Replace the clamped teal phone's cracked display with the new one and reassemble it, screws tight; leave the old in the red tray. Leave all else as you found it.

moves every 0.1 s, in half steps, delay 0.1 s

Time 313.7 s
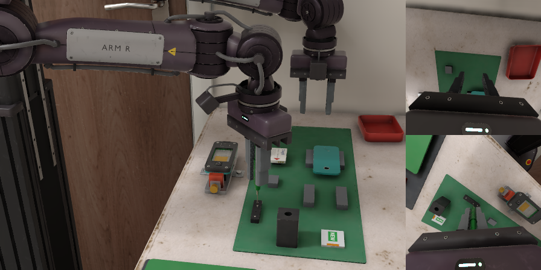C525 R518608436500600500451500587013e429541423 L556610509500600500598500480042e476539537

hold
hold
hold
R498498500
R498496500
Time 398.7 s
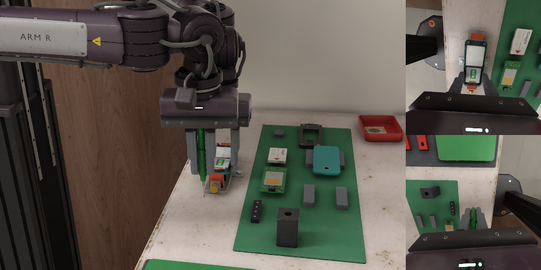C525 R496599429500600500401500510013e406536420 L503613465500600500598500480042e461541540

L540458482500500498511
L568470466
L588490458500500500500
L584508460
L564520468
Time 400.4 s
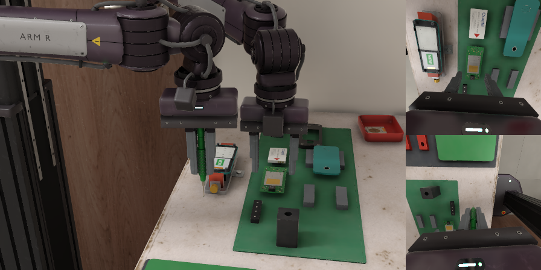C525 R496599429501600500401500510013e406536420 L527613453500600500598500480053e477539523

L498536502
L500536502
L500524502500500500485
L498512502
hold
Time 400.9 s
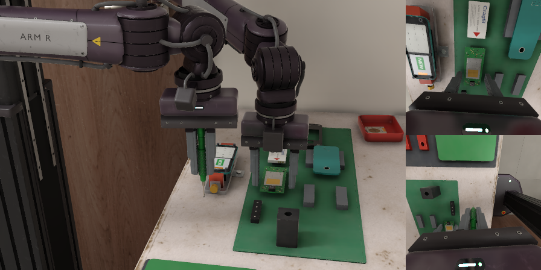C525 R496599429500600500401500510013e406536420 L527621453500600501598500479053e480538523

hold
hold
hold
hold
hold
L498486500498500500496
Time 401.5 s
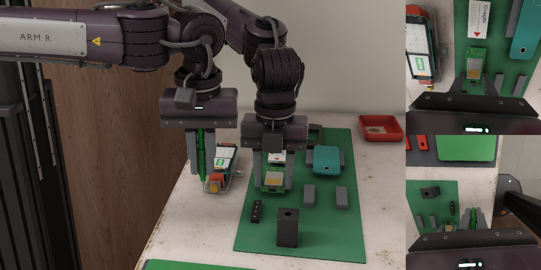C525 R496599429500600500401500510013e406536420 L527621454500600500598500479042e479538523

L496470500
L490446506
L476432516
L446446532
L418472546
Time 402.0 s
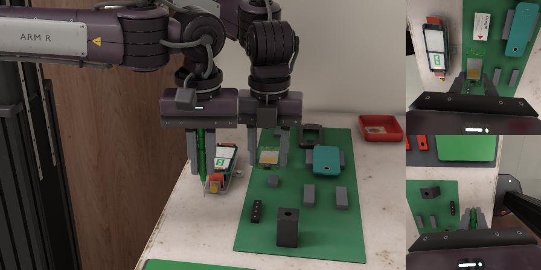C525 R496599429500600500401500510013e406536420 L521608457500600499598500479042e469540527

L414492548
L426504542
L450518528
L470526516
L484524508
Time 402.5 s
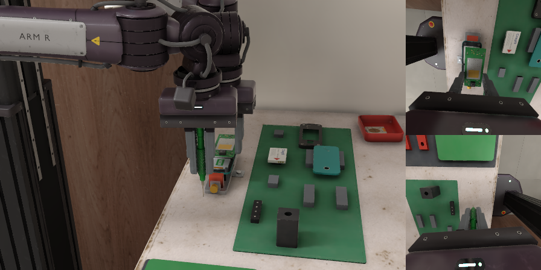C525 R496599429501600500401501510013e406536420 L504610466500600500598500479042e459541540

L494518504
hold
L498502500
hold
hold
L498504500
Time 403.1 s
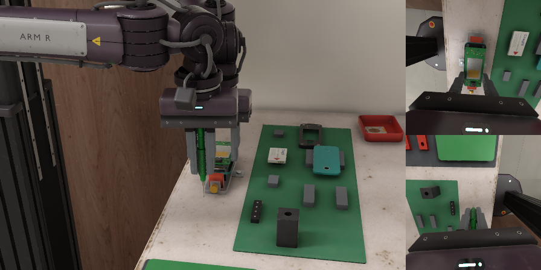C525 R496599429501600500401500510013e406536420 L504613466500600500598500479042e460541541

L498508500
L498508502500502500500
L498506502
L498506502
hold
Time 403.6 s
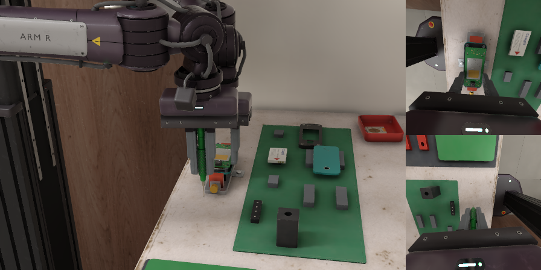C525 R496599429500600500401500510013e406536420 L503615466500600500598500478042e462541541

L500502500
hold
hold
L498500500500500500512
hold
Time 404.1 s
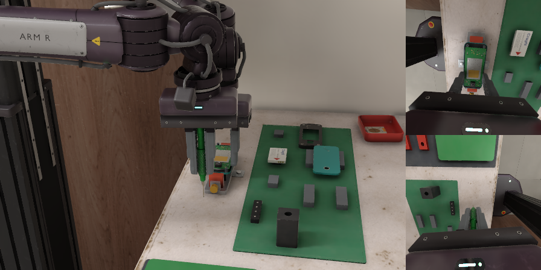C525 R496599429500600500401500510013e406536420 L503615466500600500598500478042e462541541

hold
hold
hold
L498496502
L498484502
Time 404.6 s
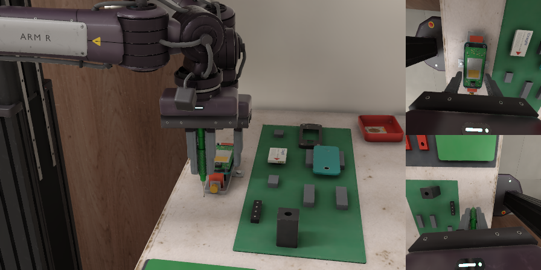C525 R496599429500600500401500510013e406536420 L503615466500600500598500478054e462541541

L504470504
L528462524
L556460546500500500509
L580476566
L596492580
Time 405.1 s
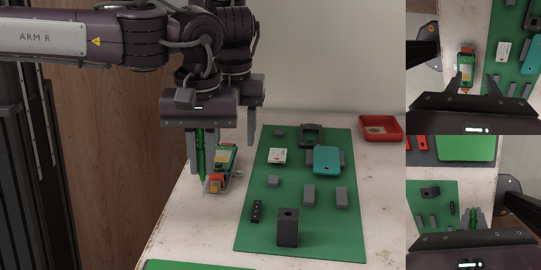C525 R495599429501600500401501510013e406536420 L515607475500600500598500478054e457541538

L604498586
L604498584500498500500
L602500584
L598500582
L586510572
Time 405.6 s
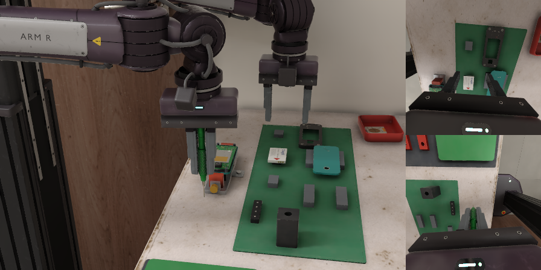C525 R496599429500600500401500510013e406536420 L543607498499600499598501479063e468541535

L570522556
L540532534
L512536512
L498522502
L498506500
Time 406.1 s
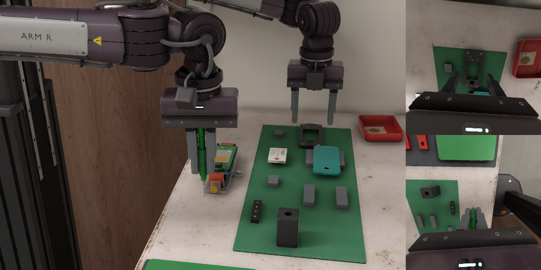C525 R496599429500600500401500510013e406535420 L554615506499600500598501479063e478538540

L498500498500498498500
hold
hold
L498516500
L496534500
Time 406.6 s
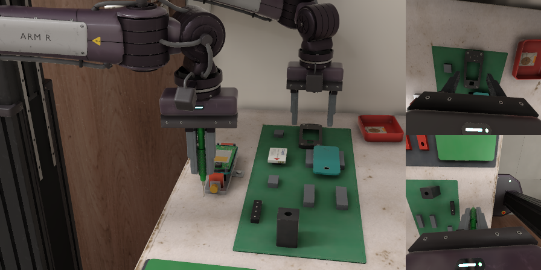C525 R496599429500600500401500510013e406536420 L554617506500600500598500480063e478538541

L498534500
L500524500500500500479
L498512500
hold
hold
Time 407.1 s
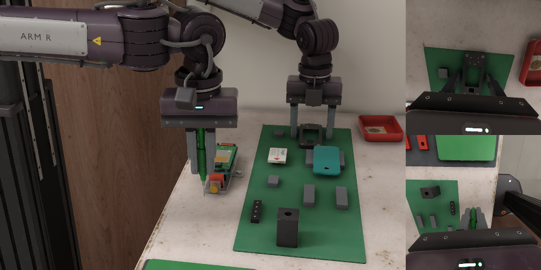C525 R496599429500600500401500510013e406536420 L554622506500600500598500480063e480537542

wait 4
L498498500500500500492
hold
hold
L498484500
L496466498
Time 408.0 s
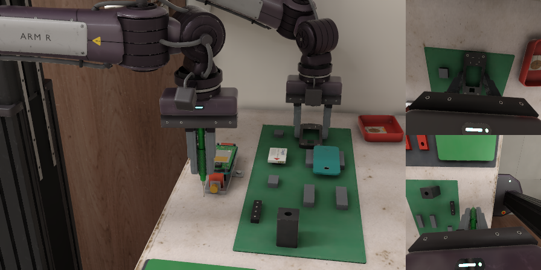C525 R496599429500600500401500510013e406536420 L553622506500600500598500480047e480538542

L488440490
L472422480
L440440460
L408470436
L392490424
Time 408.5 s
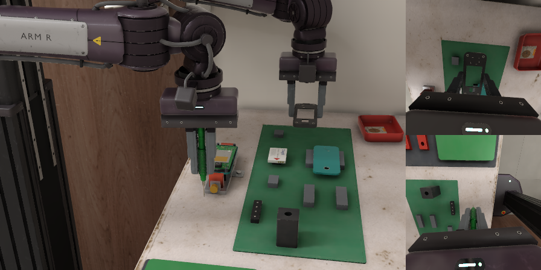C525 R496599429500600500401500510013e406536420 L544607499500600500598500480047e466541536

L390496424
L394500424500500500500
L400500428
L410502436
L424504446
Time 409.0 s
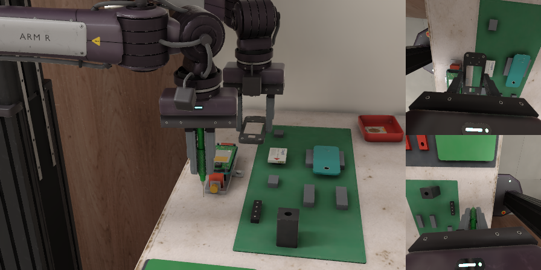C525 R496599429500600500401500510013e406536420 L516607479500600500598500480047e456541541

L442514460
L462522474
L482522488
L496516498
L498510502
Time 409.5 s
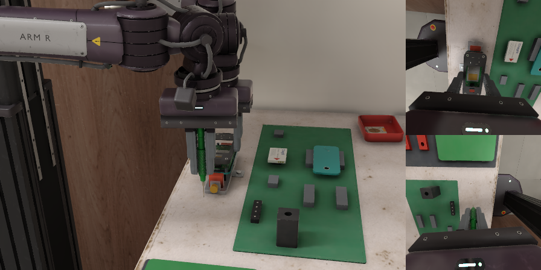C525 R496599429500600500401500510013e406536420 L505611471500600500598500480047e459540543

hold
hold
hold
L498504500
L498508500
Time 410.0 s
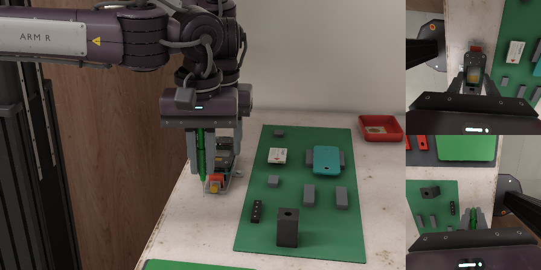C525 R496599429501600500401500510013e406536420 L504613471500600500598500480047e459540544

L500508500
L500506500
L500506500
L498506500
L496508504
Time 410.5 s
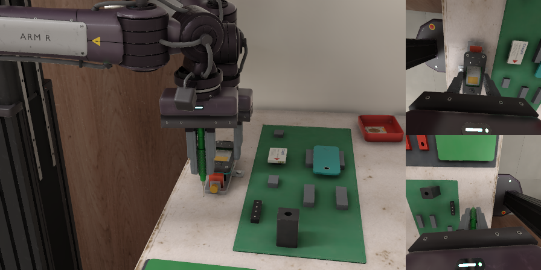C525 R496599429501600500401501510013e406536420 L504614471500600500598500480047e460540544

L496512506
hold
hold
R514498504500520500500 L496504502500500500515
R532498508500542500500 L498500502
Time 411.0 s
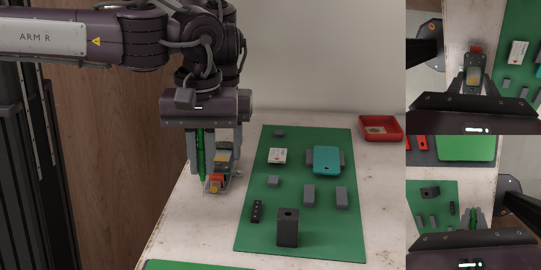C525 R497599429501600500401501516013e407536420 L504615471500600500598500480047e460540544

R562498512500560500500 L498498500
R586502516500572500500
R582514516500576500500
R560530514500576500500 L500498502
R530538506500564500500 L498486502
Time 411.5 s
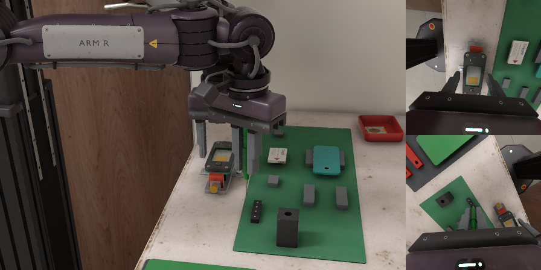C525 R516603433500600500432500574013e426541421 L505615471500600500598500480062e460540544

R506538502500548498500 L500474504
R496526500500528498500 L522464518
R496514500 L548462538
R498506500 L576476558
L594492572
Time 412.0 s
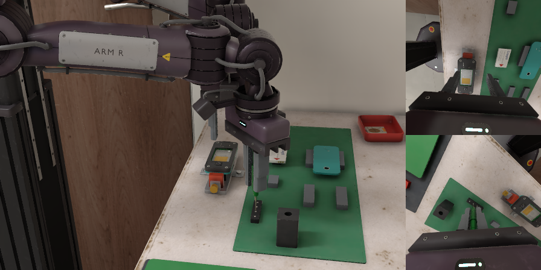C525 R517609433500600500451500587013e428541422 L515607479500600500598500480062e455541540

L602500576
L600500576
L598498576
L596498574
L586498566
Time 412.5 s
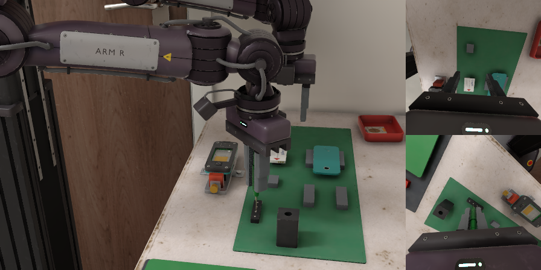C525 R517609433500600500451500587013e428541422 L543607499499600499598500480062e467541535

L574500556
L552508540
L530514524
L512510512
hold
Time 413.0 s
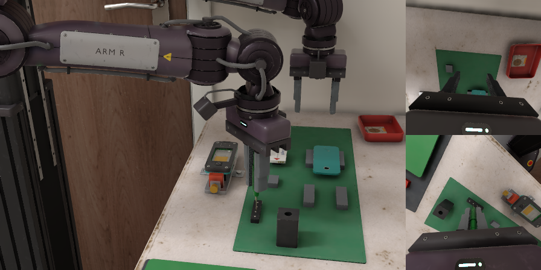C525 R517609433500600500451500587013e428541422 L556609509500600500598500480062e478538538

hold
hold
L498500500
hold
R498498500
R498494500
